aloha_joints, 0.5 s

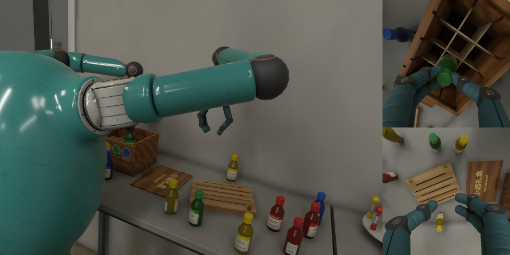R joints 100 93 -77 113 109 -91 -49, 393 -344 272, 0 0 -100, -1 100 0, 28, tips 0 -23 145, 12 22 146, -12 22 147. L joints 96 40 -74 88 -81 88 96, 467 45 172, -9 -6 -99, 87 49 -10, 11, tips 0 14 145, 12 -13 146, -12 -14 146. Torso joints 478. Base. Camera -456 -618 541, 88 37 -29, 42 -90 12
[1.677, 0.705, -1.298, 1.531, -1.409, 1.530, 1.683, 0.08, 0.000, 0.014, 0.145, 0.012, -0.013, 0.146, -0.012, -0.014, 0.146, 1.750, 1.632, -1.351, 1.970, 1.898, -1.592, -0.851, 0.22, 0.000, -0.023, 0.145, 0.012, 0.022, 0.146, -0.012, 0.022, 0.147, 0.478, 0.000, 0.000, 0.000]

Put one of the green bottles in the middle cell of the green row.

[1.605, 0.680, -1.340, 1.526, -1.478, 1.457, 1.677, 0.00, 0.000, 0.000, 0.138, 0.012, -0.003, 0.143, -0.012, -0.002, 0.141, 1.750, 1.631, -1.351, 1.970, 1.898, -1.592, -0.851, 0.23, 0.000, -0.023, 0.145, 0.012, 0.022, 0.146, -0.012, 0.022, 0.146, 0.478, 0.000, 0.000, 0.000]
